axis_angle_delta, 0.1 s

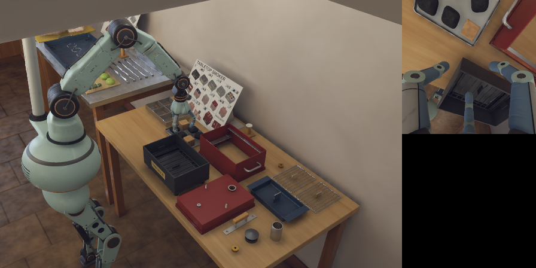R 489 -127 173, 0 0 -100, -1 -100 0, 83, tips 0 -50 147, 43 25 147, -42 25 147. Base. Camera -425 -1510 1301, 49 65 -58, 81 -59 2

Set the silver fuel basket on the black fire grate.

position: -0.2 -0.1 0.1; rotation: 0.92 -0.36 -0.14 0.1; gripper: 8.4; thumb: 0.0 -0.1 0.0; index: 0.0 0.0 0.1; middle: 0.0 0.0 0.0
base: 1.1 1.3 0.0
